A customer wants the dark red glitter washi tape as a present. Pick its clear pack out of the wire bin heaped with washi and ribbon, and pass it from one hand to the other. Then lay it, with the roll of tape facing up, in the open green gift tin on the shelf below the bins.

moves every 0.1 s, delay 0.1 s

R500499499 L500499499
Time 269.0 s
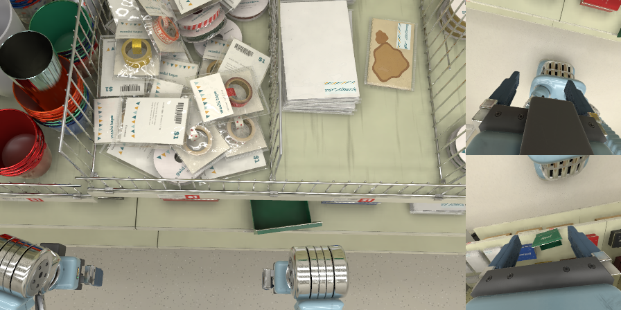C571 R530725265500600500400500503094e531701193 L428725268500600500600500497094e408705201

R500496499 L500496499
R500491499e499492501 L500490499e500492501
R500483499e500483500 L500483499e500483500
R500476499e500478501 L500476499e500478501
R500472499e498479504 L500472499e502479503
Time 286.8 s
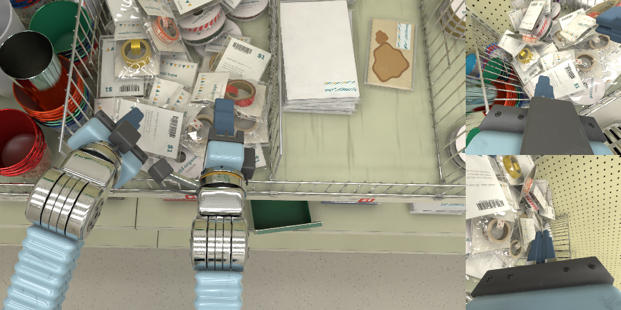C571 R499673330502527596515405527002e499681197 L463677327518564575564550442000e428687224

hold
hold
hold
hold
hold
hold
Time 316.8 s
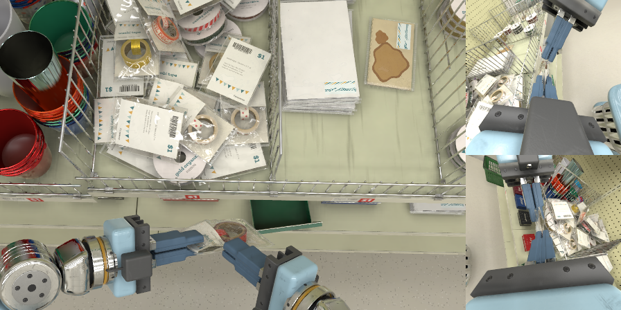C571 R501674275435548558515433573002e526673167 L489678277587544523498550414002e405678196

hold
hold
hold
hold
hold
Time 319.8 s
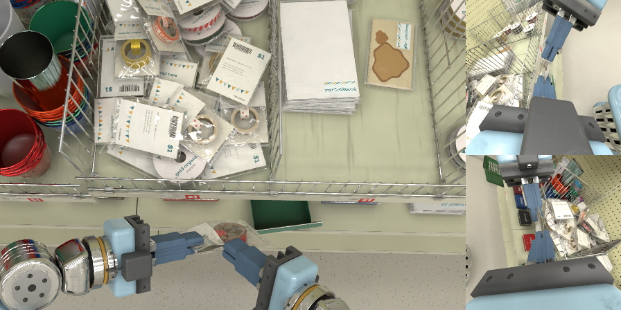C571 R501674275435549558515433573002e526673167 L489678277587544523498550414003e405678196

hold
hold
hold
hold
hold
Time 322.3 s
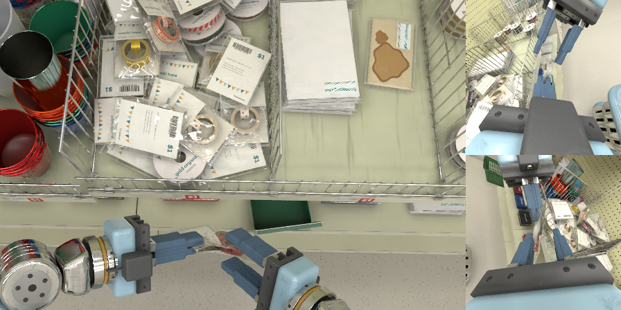C571 R502673274435548558515433573040e523674167 L489678277587544523497550414002e405678196

R520484482e491500499 L497526499508504501500
R521483481e493500500 L495544499513508502500
R520484481e496501501 L493558500516510503500
R517486484 L492565500518511503500
R512490489 L492567499518511503500
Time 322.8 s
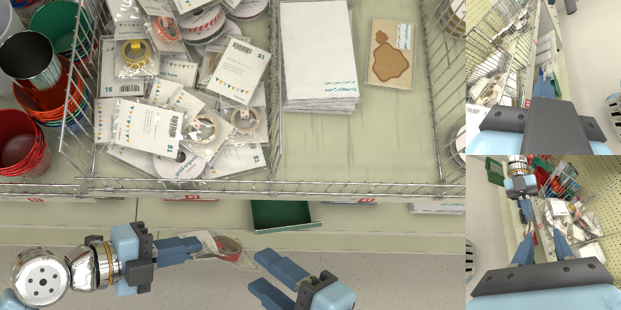C571 R512666265435548559515433573040e519674166 L487699278588542521487566426002e402678193

R507494493 L492567499519512503500
L493567499519512504500
L494555499516510504500
L496534500510506502500e490508517
L499520500505504502500e480512516
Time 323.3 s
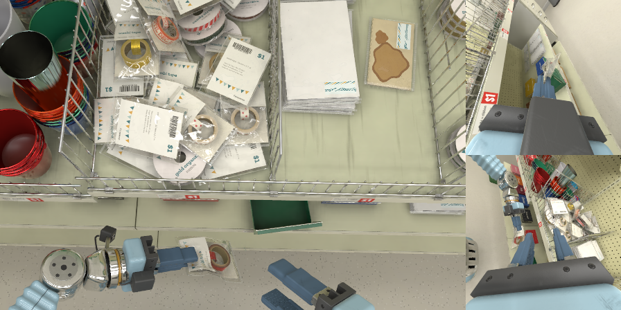C571 R514664263435549558515433573040e520674166 L484732278590540516471584454002e399681200

R500498499 L498512501504502501500e473516516
L498510501505502500500e473517514
L498509501505502500500e478516513
L499510500504503501500e482515513
L498511501504502501500e483515513
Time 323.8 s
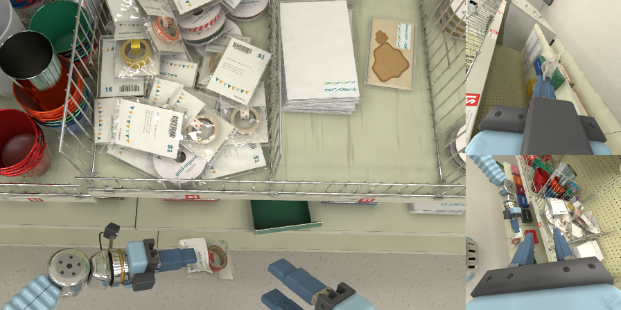C571 R514664263435549558515433573040e520674166 L483740278590540516468587462002e387689208

L498512501504502501500e483516513
L499518507506504501500e481524522
L501529518510506501500e479539537
L503533532512507502500e484549547
L506527544512507502500e494551551
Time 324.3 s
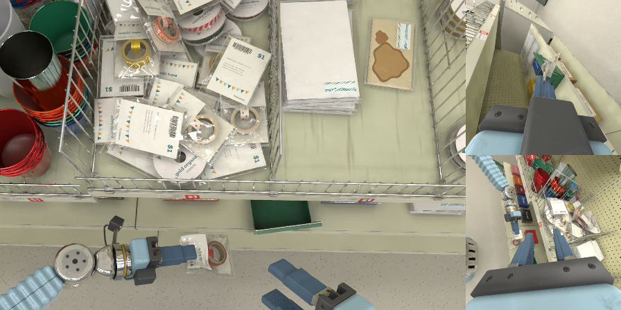C571 R514664263435549558515433573040e520674166 L483751284591540514464590476002e377706223

L511520548510506502500e504548548
L515515547508505502500e513544544
L522510540506503501500e519539538
L531506530505502501500e524531532
L540503519e529524528
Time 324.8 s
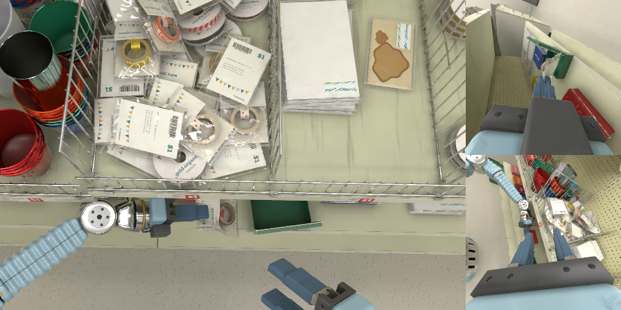C571 R514664263435549558515433573040e520674166 L491761308591540510460592493002e384729246

L546500510e533513523
L549499506e537504519
L550498504
L546498503
L537498502
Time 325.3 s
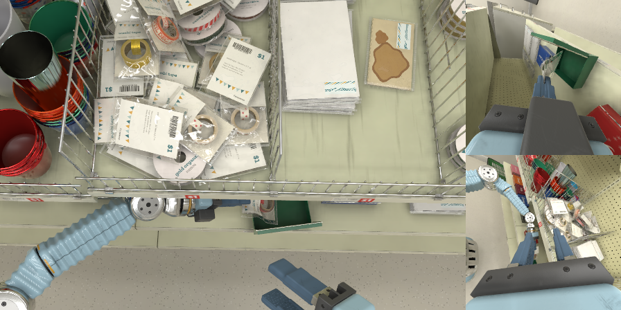C571 R514664263435549558515433573040e520674166 L516763313591541510460591495002e404732256

L524497502
L511497500
hold
hold
hold
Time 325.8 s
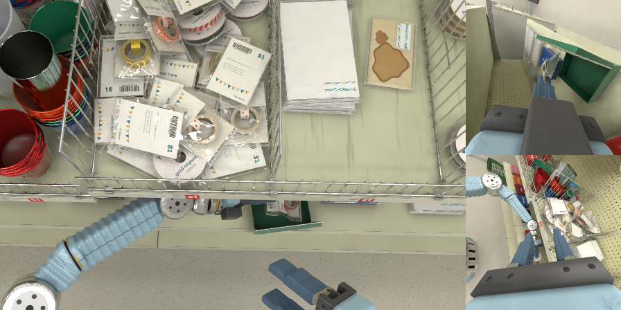C571 R514664263435549558515433573040e520674166 L524763314591541511460591495002e409732257

hold
L499498500
hold
hold
hold
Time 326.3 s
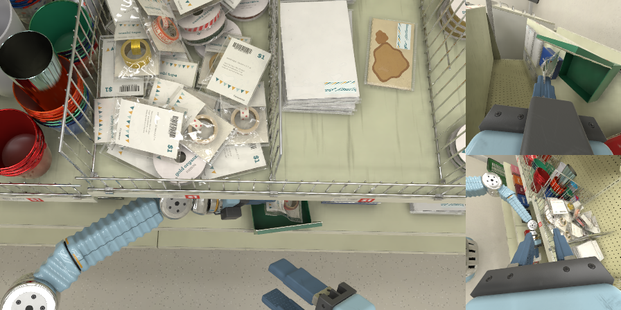C571 R514664263435549558515433573040e520674166 L524762314591541511460591495002e409732257

hold
hold
hold
hold
hold
hold
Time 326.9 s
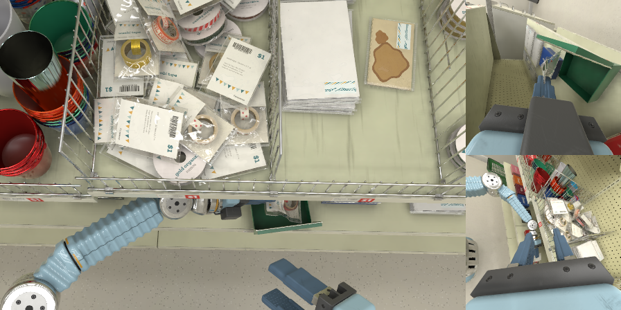C571 R514664263435549558515433573040e520674166 L524762314591541511460591495002e409732257

hold
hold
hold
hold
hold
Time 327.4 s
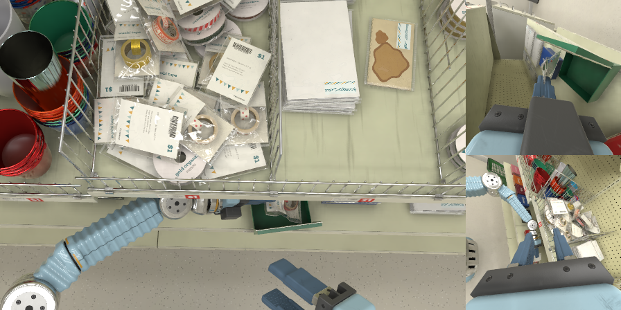C571 R514664263435549558515433573040e520674166 L524762314591541511460591495002e409732257

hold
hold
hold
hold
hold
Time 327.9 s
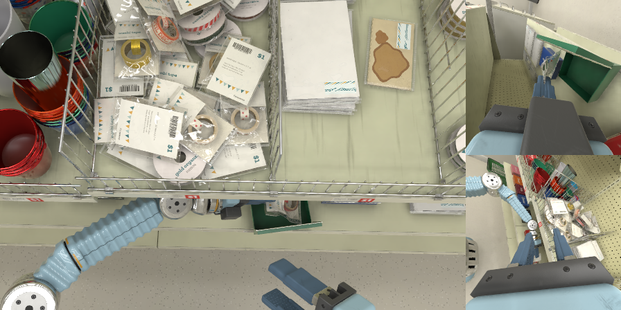C571 R514664263435549558515433573040e520674166 L524762314591541511460591495002e409732257

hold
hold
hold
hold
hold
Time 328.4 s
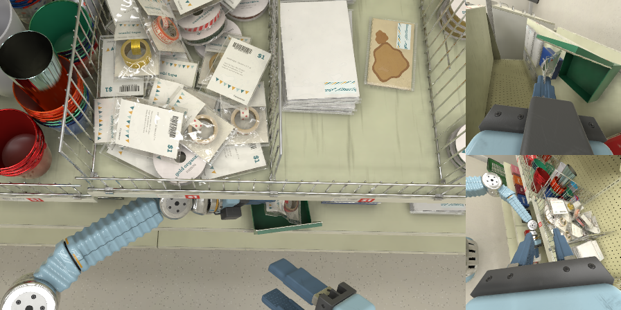C571 R514664263435549558515433573040e520674166 L524762314591541511460591495002e409732257

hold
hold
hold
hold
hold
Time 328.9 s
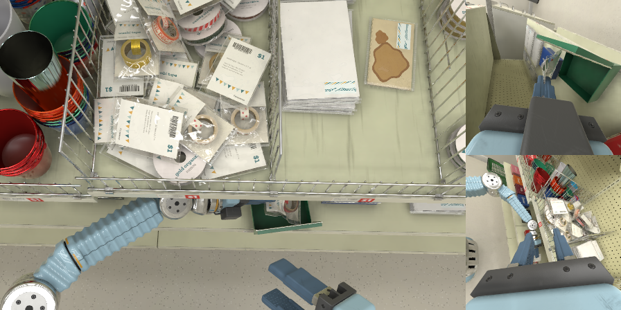C571 R514664263435549558515433573040e520674166 L524762314591541511460591495002e409732257

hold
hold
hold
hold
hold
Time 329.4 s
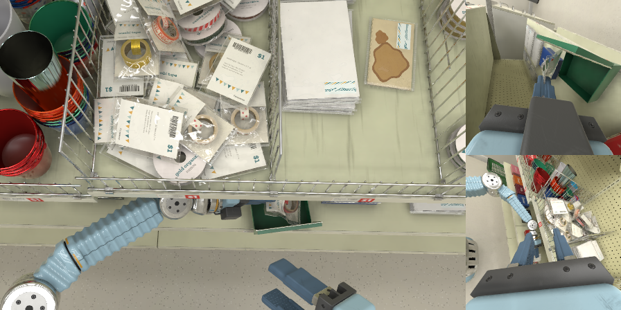C571 R514664263435549558515433573040e520674166 L524762314591541511460591495002e409732257

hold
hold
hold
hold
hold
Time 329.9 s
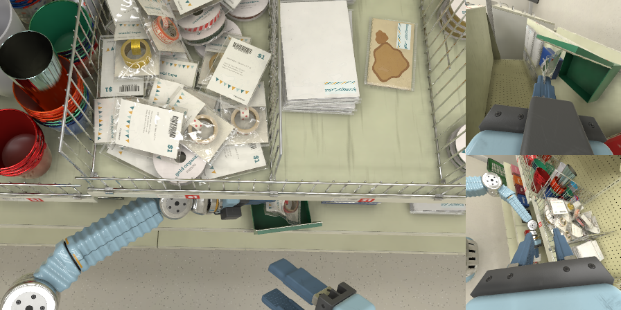C571 R514664263435549558515433573040e520674166 L524762314591541511460591495002e409732257

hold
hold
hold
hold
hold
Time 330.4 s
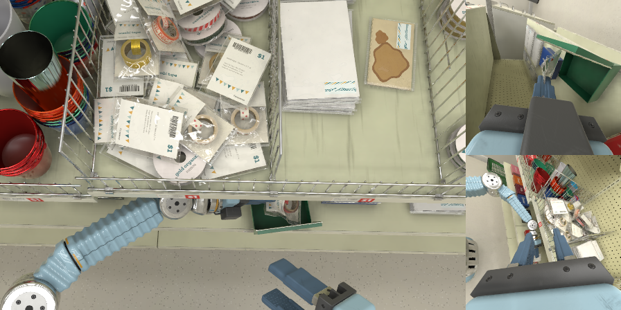C571 R514664263435549558515433573040e520674166 L524762314591541511460591495002e409732257

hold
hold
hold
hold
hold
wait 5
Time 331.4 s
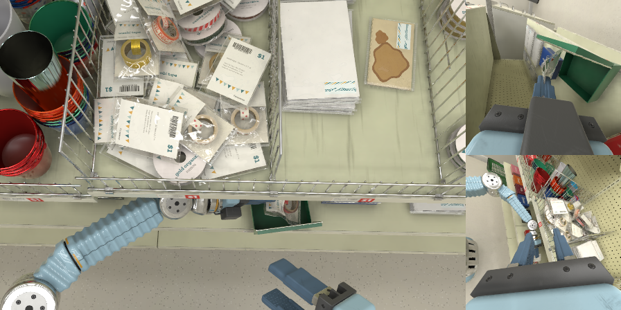C571 R514664263435549558515433573040e520674166 L524762314591541511460591495002e409732257

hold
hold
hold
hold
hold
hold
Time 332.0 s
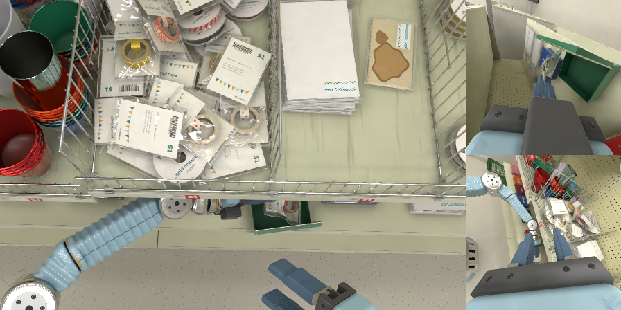C571 R514664263435549558515433573040e520674166 L524762314591541511460591495002e409732257

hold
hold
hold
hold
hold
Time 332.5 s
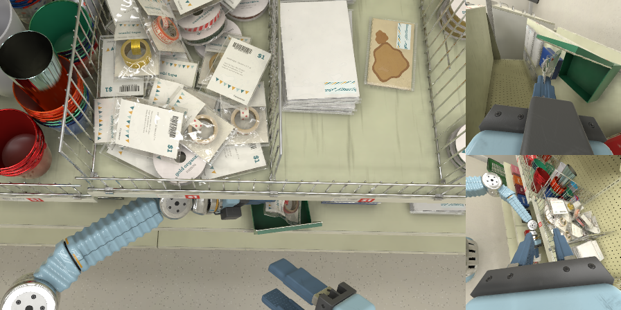C571 R514664263435549558515433573040e520674166 L524762314591541511460591495002e409732257

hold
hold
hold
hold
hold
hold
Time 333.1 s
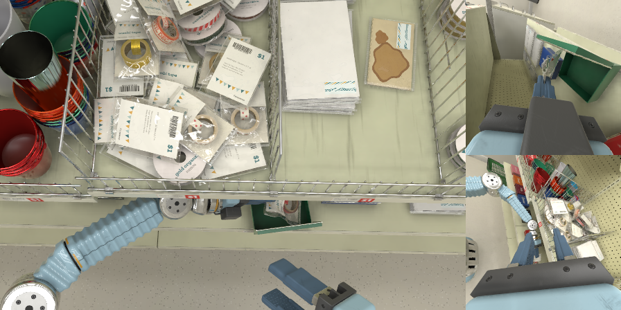C571 R514664263435549558515433573040e520674166 L524762314591541511460591495002e409732257

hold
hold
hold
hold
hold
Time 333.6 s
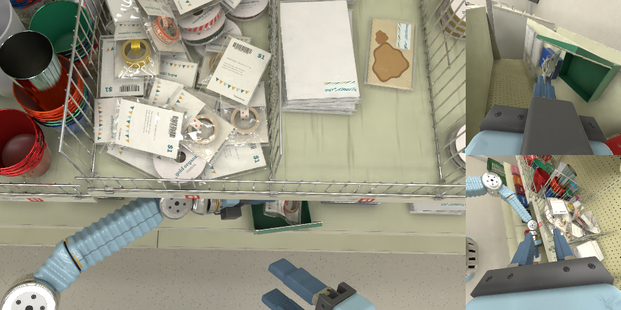C571 R514664263435549558515433573040e520674166 L524762314591541511460591495002e409732257

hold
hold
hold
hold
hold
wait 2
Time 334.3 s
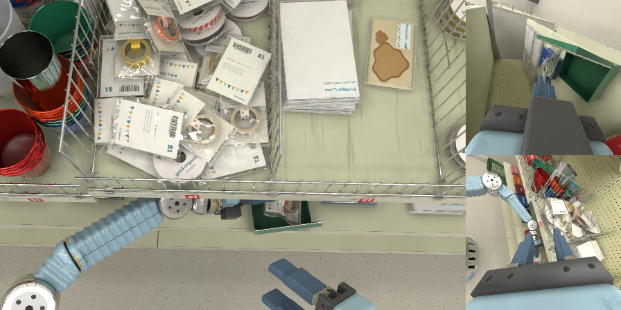C571 R514664263435549558515433573040e520674166 L524762314591541511460591495002e409732257

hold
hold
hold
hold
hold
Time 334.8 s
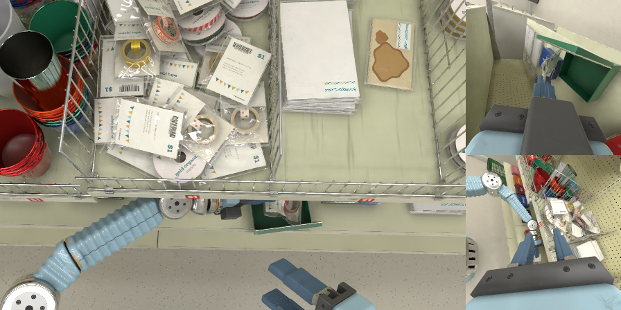C571 R514664263435549558515433573040e520674166 L524762314591541511460591495002e409732257

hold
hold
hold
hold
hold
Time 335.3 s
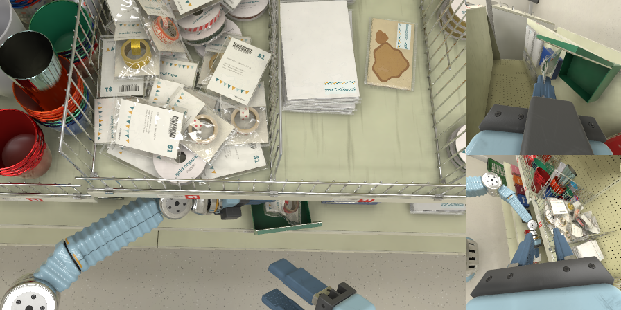C571 R514664263435549558515433573040e520674166 L524762314591541511460591495002e409732257

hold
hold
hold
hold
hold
